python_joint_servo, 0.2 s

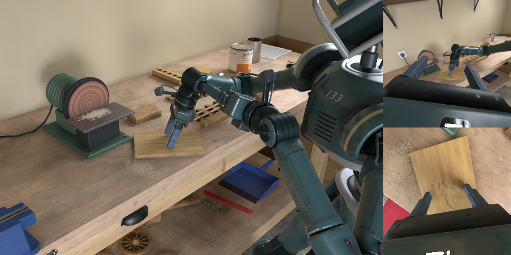R joints 51 41 -45 108 -128 98 41, 512 -215 30, 34 3 -94, 9 -100 0, 80. L joints 47 57 -24 137 -85 38 -25, 379 72 307, 37 -93 -6, -85 -31 -41, 91. Torso joints 360. Camera 511 986 711, -5 -88 -47, -100 4 3
right.servo_j([0.895, 0.724, -0.781, 1.883, -2.227, 1.717, 0.719])
right.gripper.move(0.080)
left.servo_j([0.819, 0.996, -0.417, 2.384, -1.485, 0.670, -0.435])
left.gripper.move(0.091)
torso.move(0.360)

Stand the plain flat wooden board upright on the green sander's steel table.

right.servo_j([0.873, 0.726, -0.792, 1.889, -2.247, 1.694, 0.726])
left.servo_j([0.702, 0.965, -0.459, 2.366, -1.538, 0.614, -0.709])
left.gripper.move(0.060)
